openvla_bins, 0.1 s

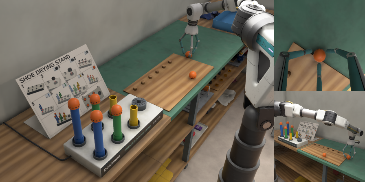R 346 -252 1876, -1 81 58, 86 30 -41, 56, tips 0 -35 199, 29 17 200, -30 17 199. Base. Camera 1742, 1 -81 -58

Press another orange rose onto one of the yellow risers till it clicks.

128 128 128 128 128 128 69 128 129 128 127 127 128 129 128 128 128 128 128
